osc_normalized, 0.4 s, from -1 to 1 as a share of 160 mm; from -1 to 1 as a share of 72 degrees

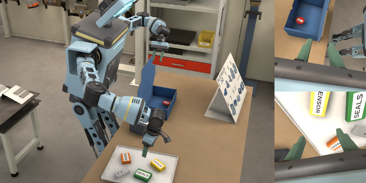R 470 -509 83, -19 4 -98, -16 -99 -1, 76. L 315 210 226, 1 -71 -71, -100 0 -1, 40. Base. Camera 796 -1691 1148, -27 82 -51, 95 31 0

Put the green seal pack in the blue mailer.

[0.026, -0.594, -0.066, -0.003, -0.004, -0.015, -0.39, 0.000, 0.000, 0.000, 0.000, 0.000, 0.000, 0.27, 0.000, 0.000, 0.000]
